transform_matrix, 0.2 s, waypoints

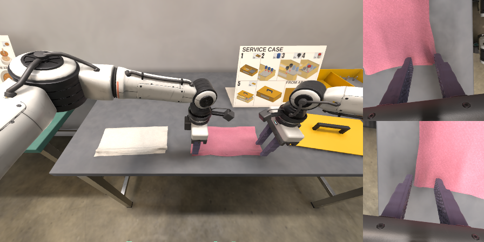R 429 -322 32, 0 0 -100, 100 -3 0, 40. L 436 -54 33, 1 0 -100, -100 3 -1, 40. Base. Head 0 48. Camera 149 0 502, 67 0 -74, 0 -100 0
right matrix: 0.026 1.000 0.000 0.429 1.000 -0.026 0.002 -0.322 0.002 0.000 -1.000 0.032; gripper: 0.040
left matrix: -0.026 -1.000 0.005 0.436 -1.000 0.026 0.000 -0.054 0.000 -0.005 -1.000 0.033; gripper: 0.040
base: 0.000 0.000 0.000
head: 0.001 0.836

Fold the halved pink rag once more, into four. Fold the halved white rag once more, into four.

right matrix: 0.026 1.000 -0.001 0.429 1.000 -0.026 0.002 -0.322 0.001 -0.001 -1.000 0.051
left matrix: -0.026 -1.000 0.004 0.436 -1.000 0.026 0.000 -0.054 0.000 -0.004 -1.000 0.052
